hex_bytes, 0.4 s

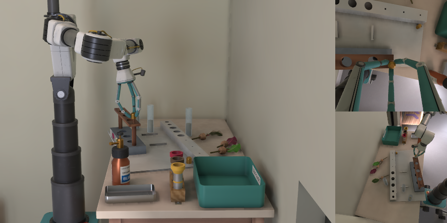R -147 519 2084, 20 97 -9, -19 -5 -98, 18, tips 0 -14 199, 14 9 199, -14 9 199. Base. Camera 705, 0 24 97, 100 0 0

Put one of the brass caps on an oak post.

7F77E88417F97AF7F9FB3800800800800800800800800800800800800
